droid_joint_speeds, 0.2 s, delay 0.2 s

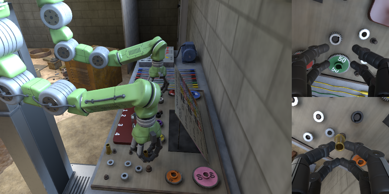R joints 9 2 69 36 130 134 87, 556 -274 106, 0 0 -100, 83 56 0, 12, tips 18 -15 146, 18 13 146, -18 4 146, -18 -6 146. L joints 3 4 59 45 128 137 140, 560 221 89, 0 0 -100, -97 -26 0, 41, tips 18 29 146, 18 -28 147, -18 -28 147, -18 28 147. Torso joints 763. Base. Camera 625 -765 656, -11 84 -53, 99 11 -4

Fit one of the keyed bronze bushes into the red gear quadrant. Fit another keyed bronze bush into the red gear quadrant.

[-0.48, -0.44, 0.59, -0.03, -0.16, 0.21, -0.98, 1.00, 0.000, 0.000, 0.000, 0.000, 0.000, 0.000, 0.000, 0.000, 0.000, 0.000, 0.000, 0.000, 0.00, 0.00, 0.00, 0.00, 0.00, 0.00, 0.00, 0.67, 0.000, 0.000, 0.000, 0.000, 0.000, 0.000, 0.000, 0.000, 0.000, 0.000, 0.000, 0.000, 0.000, 0.000, 0.000, 0.00]
